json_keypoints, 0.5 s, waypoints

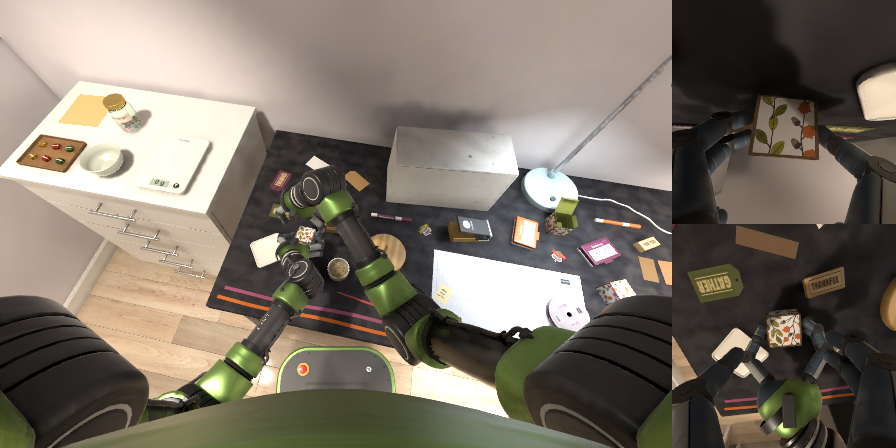R 498 95 114, 0 0 -100, -28 -96 0, 88, tips 0 -53 145, 12 53 146, -12 51 146. L 498 94 26, 71 -21 -67, 29 96 0, 60, tips 0 39 139, 12 -38 139, -12 -38 140. Base. Head 0 62. Camera 97 1 874, 47 0 -88, 0 -100 0
{"right": {"points": [497.5, 95.0, 234.4, 512.6, 146.6, 114.4, 482.7, 43.1, 114.5], "thumb": [0.0, -53.0, 145.4], "index": [11.5, 52.5, 146.3], "middle": [-11.5, 51.2, 146.3]}, "left": {"points": [412.8, 119.8, 106.0, 509.5, 132.4, 25.6, 486.8, 56.1, 25.8], "thumb": [0.0, 39.0, 139.1], "index": [11.5, -37.8, 139.5], "middle": [-11.5, -37.6, 139.6]}, "base": [0.0, 0.0, 0.000], "head": [-0.001, 1.081]}

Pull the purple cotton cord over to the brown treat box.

{"right": {"points": [497.3, 95.3, 233.6, 510.5, 139.4, 113.5, 484.1, 50.8, 113.6], "thumb": [0.0, -45.0, 145.4], "index": [11.5, 44.9, 146.5], "middle": [-11.5, 43.9, 146.3]}, "left": {"points": [398.1, 123.6, 109.9, 495.4, 138.2, 29.5, 471.6, 58.0, 29.6], "thumb": [0.0, 40.0, 140.3], "index": [11.5, -40.0, 141.5], "middle": [-11.5, -39.8, 141.6]}, "base": [-0.1, 0.1, 0.000]}
